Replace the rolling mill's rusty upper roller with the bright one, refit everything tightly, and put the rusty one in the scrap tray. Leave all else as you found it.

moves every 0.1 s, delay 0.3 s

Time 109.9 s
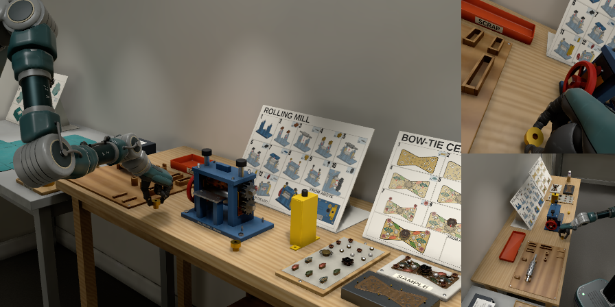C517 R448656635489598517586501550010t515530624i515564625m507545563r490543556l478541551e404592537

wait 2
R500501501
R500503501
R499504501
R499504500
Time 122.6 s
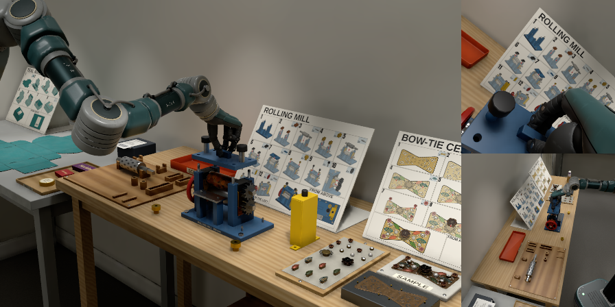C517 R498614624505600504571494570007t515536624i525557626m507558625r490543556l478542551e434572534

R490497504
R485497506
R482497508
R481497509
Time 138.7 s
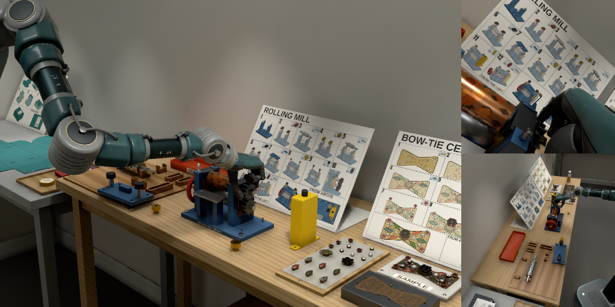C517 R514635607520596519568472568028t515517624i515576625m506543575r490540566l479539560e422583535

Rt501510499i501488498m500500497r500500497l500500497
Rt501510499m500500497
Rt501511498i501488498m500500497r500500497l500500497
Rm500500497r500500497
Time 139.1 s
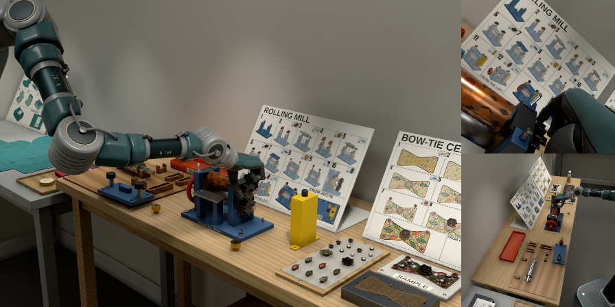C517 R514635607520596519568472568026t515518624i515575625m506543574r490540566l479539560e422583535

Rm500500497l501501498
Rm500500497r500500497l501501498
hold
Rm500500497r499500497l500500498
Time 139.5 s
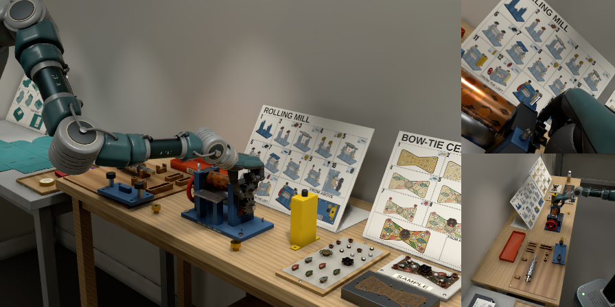C517 R514635607520596519568472568023t515520624i515573625m506543570r491540562l479540556e422583535

hold
R499498500m500500497r500501498l500500498
hold
Rm500501498l500501499
Rr499501499
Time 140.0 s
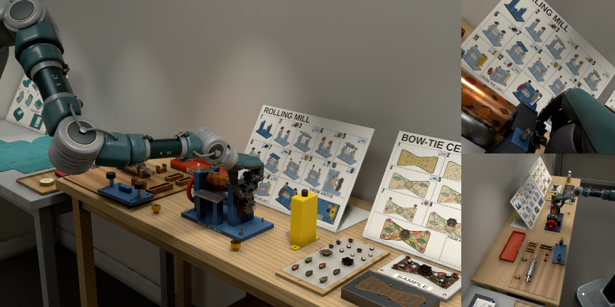C517 R514635607520596519568472568023t515520624i515573625m506543565r490540558l479540553e422583535

hold
R499498500
R503498496m500501500r500502499
R507498491
R510498489501500500500
R510498488
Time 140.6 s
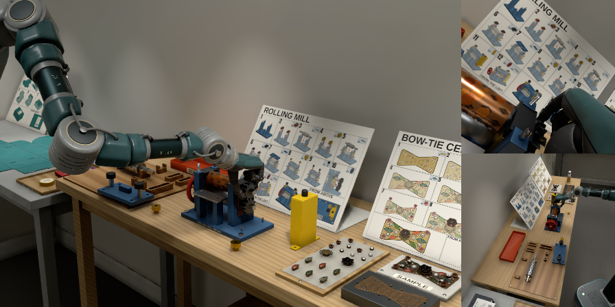C517 R514635607520596519568472568024t515520624i515573625m506544563r490542556l478541551e422583535

R505498485498500502500
R499499481495500504500
R492501474492500508500
R487503467489500511500
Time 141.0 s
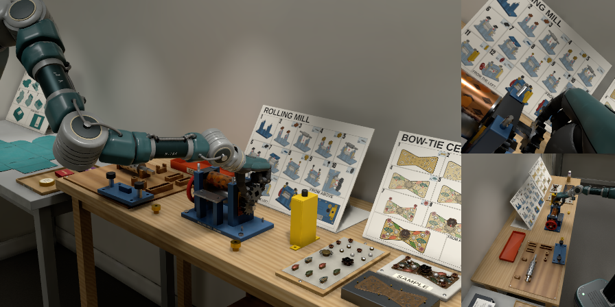C517 R519635602520596519568472568024t515520624i515573625m506545563r490543556l478541551e424580534

R488508462489500511500e502490492
R494515461490500509500e500501501
R502523464494500506500e503506507
R509527470497500503500e508507512
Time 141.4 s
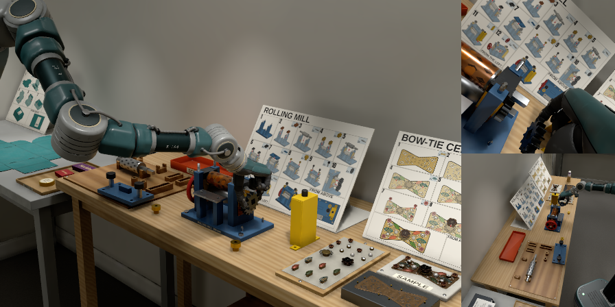C517 R515636589508599506570490571024t515520624i515573625m506545563r490543556l478541551e425574529

R510528477
R508526485
R503522492
R500517498
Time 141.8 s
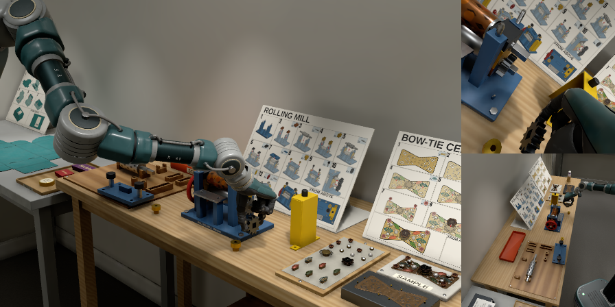C517 R517646573500600499571501571024t515520624i515573625m506545563r490543556l478541551e426575530

R499510501
hold
hold
hold
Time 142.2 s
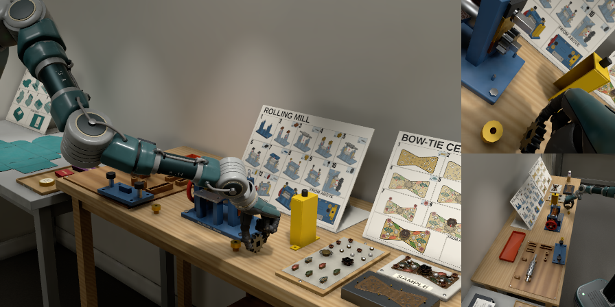C517 R519656570500600499571501571024t515520624i515573625m506545563r490543556l478541551e427579535

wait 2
R499500501
R499501501
R499502501
R499502502
R499503502
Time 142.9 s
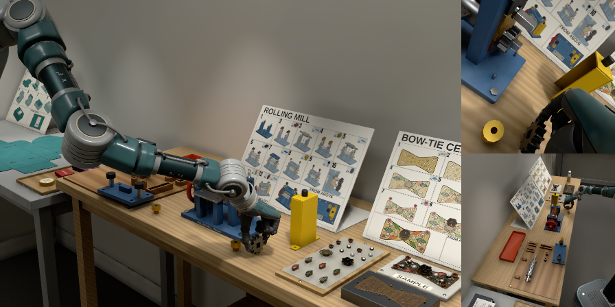C517 R519656570500600499571501571024t515520624i515573625m506545563r490543556l478541551e428579536

R498503501
R499499501
hold
R499499501
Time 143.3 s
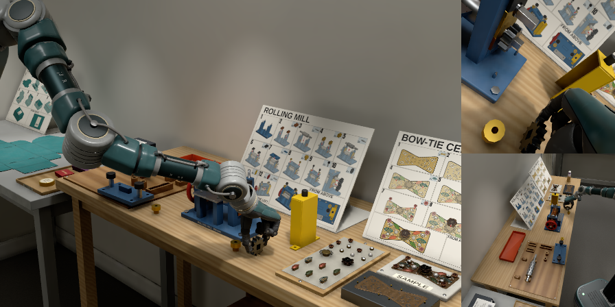C517 R519657570500600499571500571024t515520624i515573625m506545563r490543556l478541551e428580537

hold
hold
hold
Rt500508499i501492499
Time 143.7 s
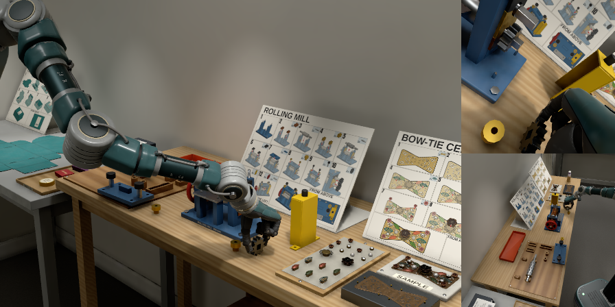C517 R519657570500600499570501571024t515520624i515573625m506545563r490543556l478541551e428580537

R498499500t500503500i500497500
Rt500499500i500501500
Rt500499500
Rt500499500i500501500
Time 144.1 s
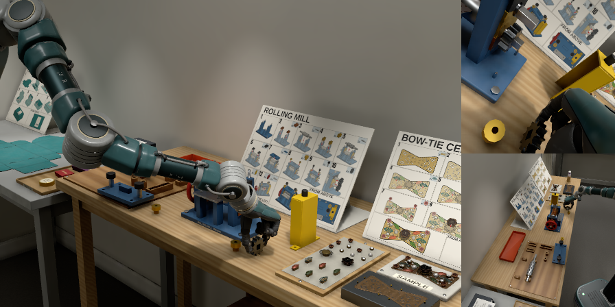C517 R519657570500600499571501571024t515520624i515573625m506545563r490543556l478541551e428580537

Rt500498500i500502500
Rt500495500i500506500m500500501r500499501l500500501
Rt500494500i500507500m500499505r500498503
Rt500496500m500498507r500497504l501498505
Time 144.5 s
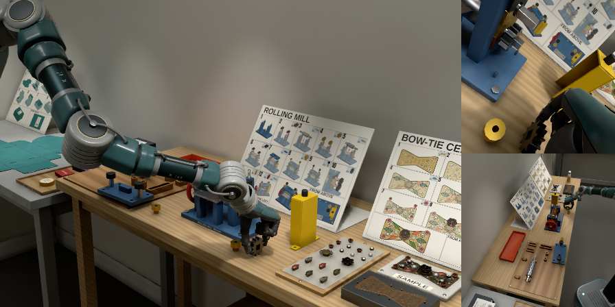C517 R519657570500600499571501571028t515517624i515575625m506545563r490543556l478541551e428580536

Rm500498508r500499506l500499503
R499498502m500500506l501498504
R499492502r500500502l501498503
R499484501m500500502r500500502l501499503
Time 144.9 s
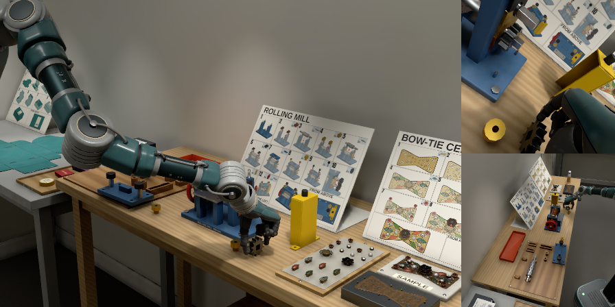C517 R519657570500600499571501571036t515512624i515582625m506543569r490541560l479540555e428580536

R499479501m500500501r500500502
R499479501r500500502
R499486501r500500502l500500501
hold
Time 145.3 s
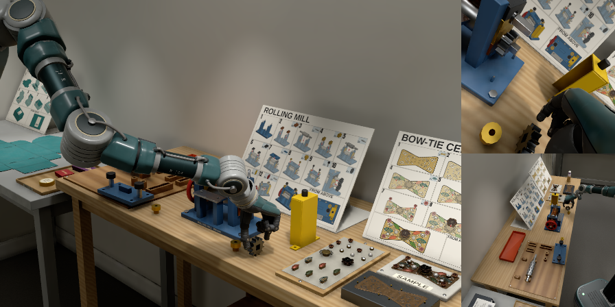C517 R519653570500600499571501571036t515511624i515582625m506543574r490541564l479538558e427579535

hold
hold
hold
hold
hold
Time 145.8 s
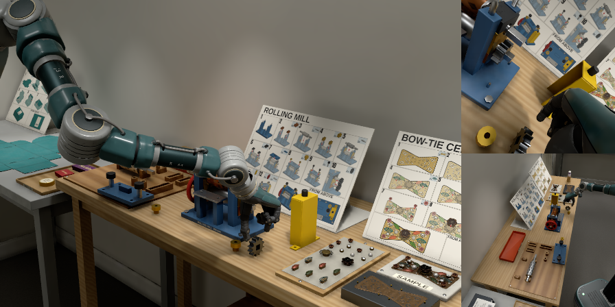C517 R519648570500600499571501571036t515511624i515582625m506544574r490541566l479539559e427576532

hold
Ri500501500
Rt500495501i501507501m500500510
Rt500487501i504515501m499509531
Rt500481499i506519499m499536546
Rt500483498i507515498m501560537
Rt500489498m501544518
Rm501528502
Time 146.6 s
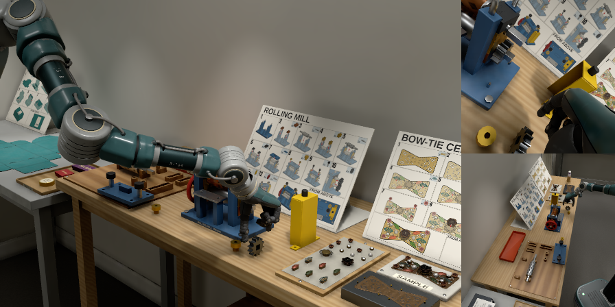C517 R519648570500600499571501571054t515502625i518594626m505547598r490541566l479539559e427576532

Ri501501500
hold
R499499502t500507502i500498501m500497500
R499492503t500513501i500493501m500491500
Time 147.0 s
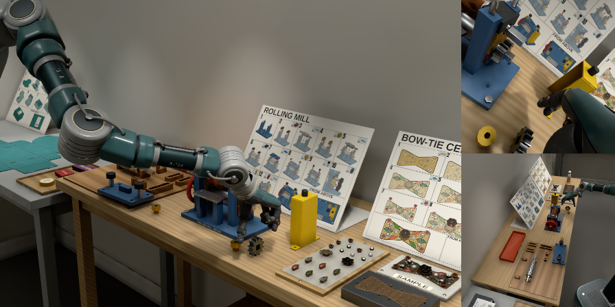C517 R519648570500600499571501571096t515488623i523606624m506603626r490541566l479539559e427576532

R498482504t500515501i500488501m500488500
R497469505t500511500i500488500m500488500
R496460508t500511500i500490499m500488500e500488490
R495455511t500510500i500490500m500488500e498498497
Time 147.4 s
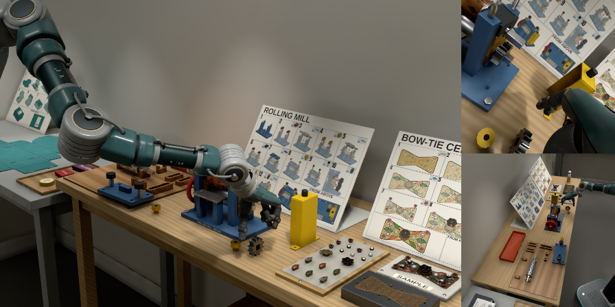C517 R519646571500600499570501571086t515498625i524599626m506599625r490541566l479539559e427576532

R494453514499500501500t500505500i500495500m500495500e498504502
R491459523t500503500i500495500m500495500e502502503
R487468533499500501500t500499500i500501500m500499500e504507508
R484480542499500501500t500504500i500498500m500497500r500500499l500501499e506510512
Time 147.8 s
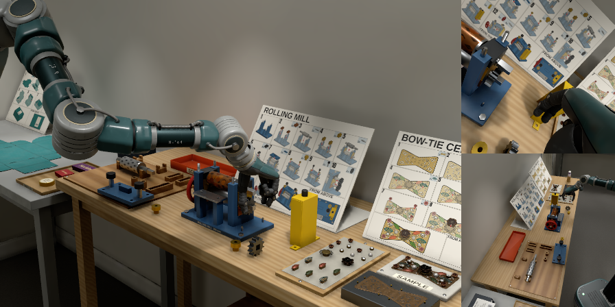C517 R517629574500600499570501571058t515511625i524585626m506583625r490541566l479539559e425572528

R482490547499500502500t500501500r500499500l500501500e509509513
R482496549498500502500t500501500i500499500
R481499549t500506500i500496500m500496500r500500499l500500499
R481499549499500501500t500501500i500499500m500499500r500501500l500499500
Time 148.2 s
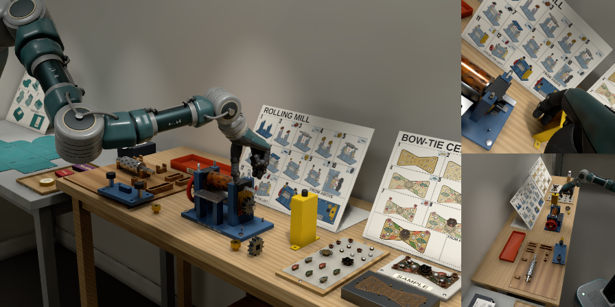C517 R512618588499600497571503571053t515513625i523583626m506581625r490541566l479539559e425575530

R481499548499500502500t500499500i500499500m500501500l500500501
R483503545499499502500r500500501
R485508539499499501500
R489514526
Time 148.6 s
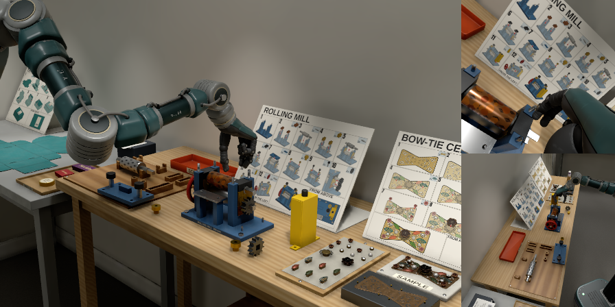C517 R504617609496600495571506571048t515516625i523580626m506578625r490541566l478539559e430578536

R494517512
R497513503
R498504500500500500500
R499500500
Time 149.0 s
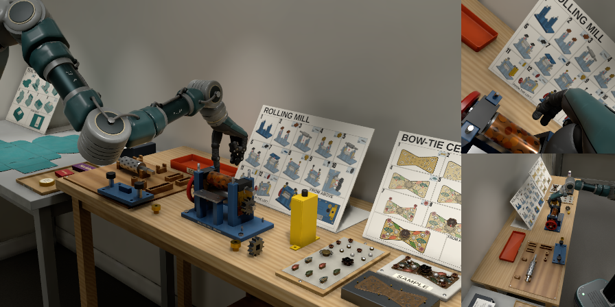C517 R499622623495600493570508571051t515514625i523580626m506580625r490540566l478539560e434580543

hold
R499501500
R499509500
R499518500
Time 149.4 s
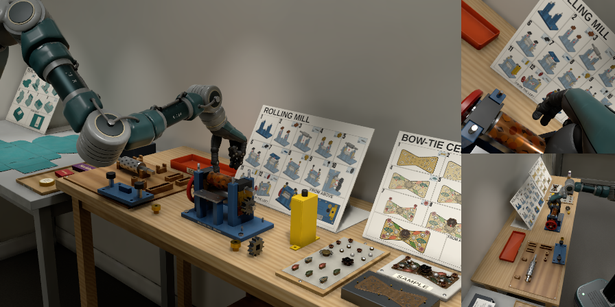C517 R499624623495600493570509571051t515514625i523580626m506580625r490540566l478539560e434581544

R499523500
R499524500500499500500
R499523501
R499521501
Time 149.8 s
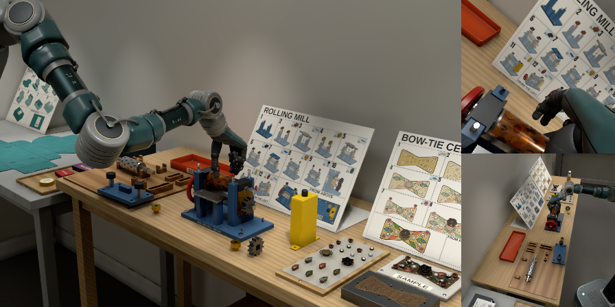C517 R499629623495600493570509571051t515514625i523580626m506580625r490540566l478539560e433582544

R499513500
hold
hold
Rt500503500i500498500m500498500
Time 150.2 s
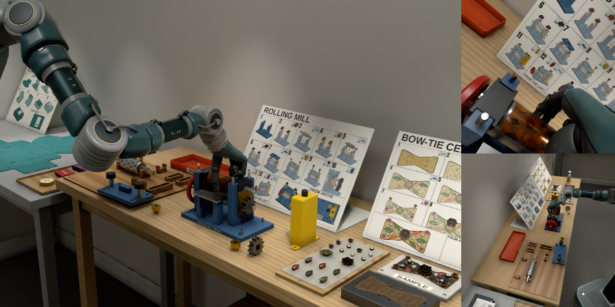C517 R499639623495600493569509572051t515514625i523580626m506580625r490540566l478539560e431585546

Rt500505500i500495500m500495500
Rt500505500i500495500
Rt500505500i500495500m500495500
Rt500505500i500495500m500495500
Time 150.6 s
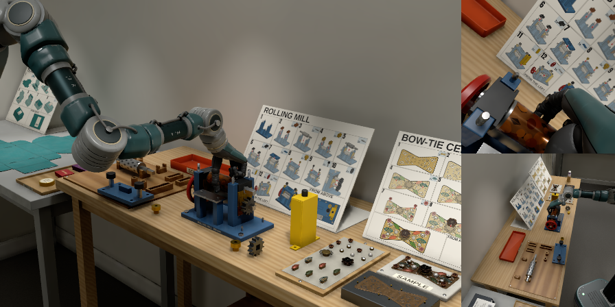C517 R499639623495600493569508572049t515515625i523579626m506579625r490540565l478539560e431585546

Rt500504500i500495500m500495500
Rt500505500i500495500m500495500
Rt500500499i500495500m500495500
Ri500494500m500495500
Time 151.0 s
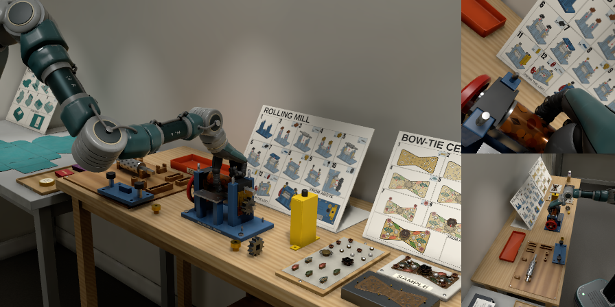C517 R499639623495600493569508572036t515521625i523572626m506572625r490540565l478539560e431585546

Rt500505499i500498499m500499499
Rt501514498i500496499m500497498r500500499l501500498
Rt502522495i499493498m500493497r500500497
Rt502523494i499490498m500491497l501500497
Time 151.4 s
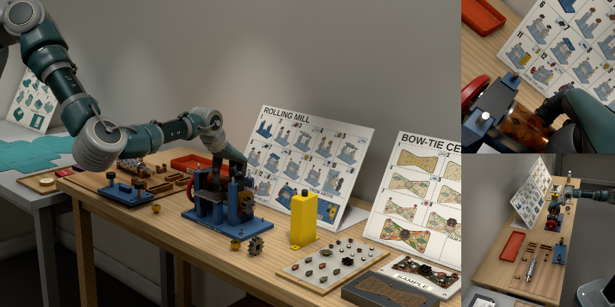C517 R499639623495600493569508572031t515521624i524567626m506567626r490540565l478539560e431585546

Ri499490497m500490497r500500497
Rr500500497l501500498
Rt501521494l500500498
Rr500501497l500500498
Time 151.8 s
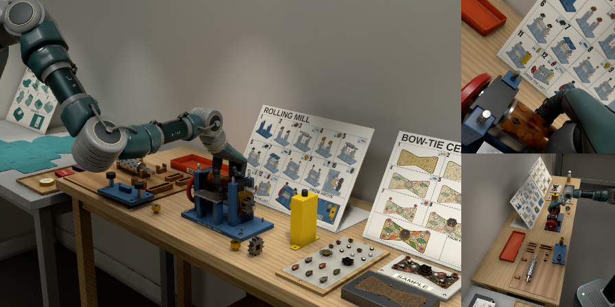C517 R499639623495600493569509572026t515525624i524566625m506567625r490541562l479539557e431585546

hold
Rr500501498l500501498
R499497500
hold
Rr499500499l500501498
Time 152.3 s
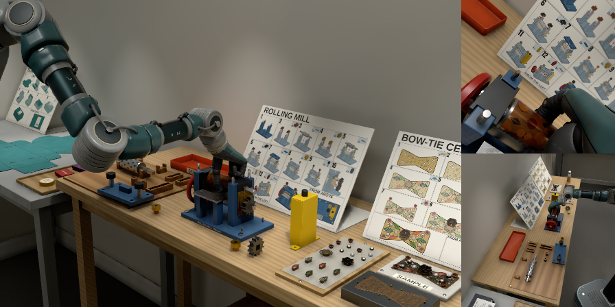C517 R499639623495600493569509572025t516526624i524566625m506565625r490542558l479540554e431585546

hold
hold
R499493500499501501500
R499489500498501503500
R499485501498500503500
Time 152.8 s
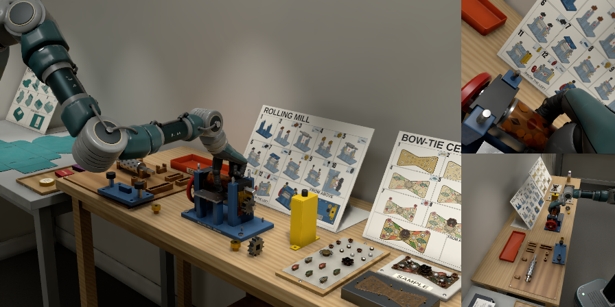C517 R499639623495600493569509572025t516526624i524566625m506565625r489543556l478541551e431585546

R499482501
R499481501500500500500
R499478501
R499482501
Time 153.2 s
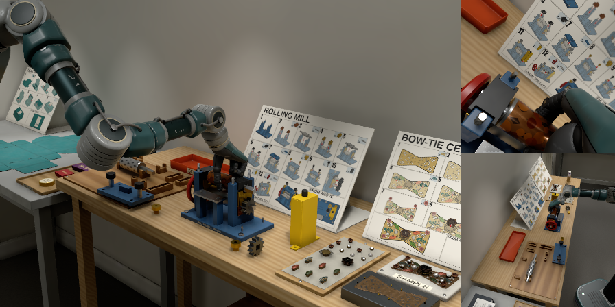C517 R499637622491599490569514571025t515526624i524567625m506566626r489543556l478541551e433584546

R499489500
Rt501519495i498489497m499490496
hold
hold
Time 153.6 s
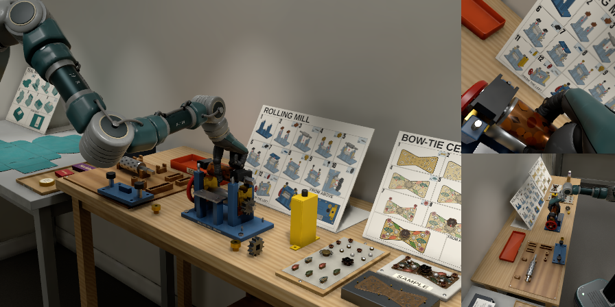C517 R499632623491599489569514571025t516527624i524567625m506566626r489543556l478541551e434582546

hold
R498495500
hold
hold
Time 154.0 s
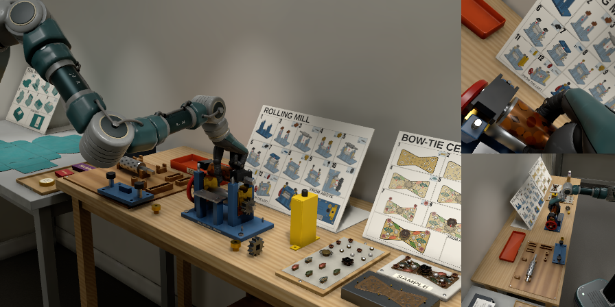C517 R499632623491599489569514571025t516527624i523568625m506566626r489543556l478541551e434582546

hold
R499484499
R499473499
R498461501501500500500t501520494i499489497m500491496
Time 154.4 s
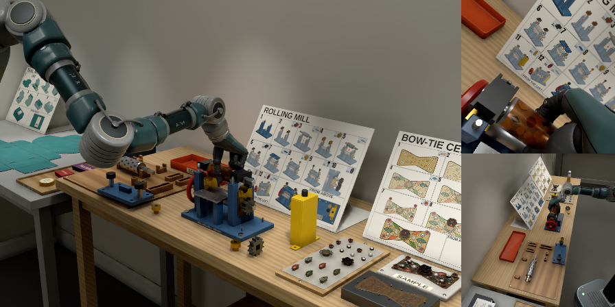C517 R499633623491599489569514571025t516527624i523568625m506566626r489543556l478541551e434583546

R495457504
R486462516
R476474530
R469486540
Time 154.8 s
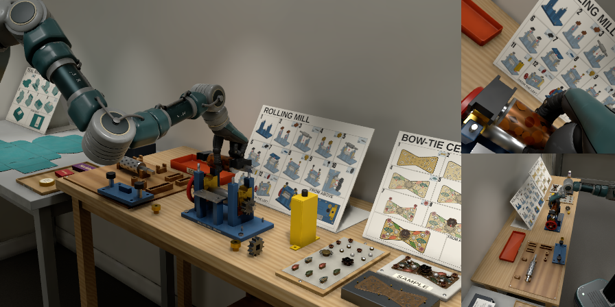C517 R499622623491599490569513571026t516526624i524568626m506567626r489543556l478541551e436580545

R467493544
R466497544
R466498543
R467498543
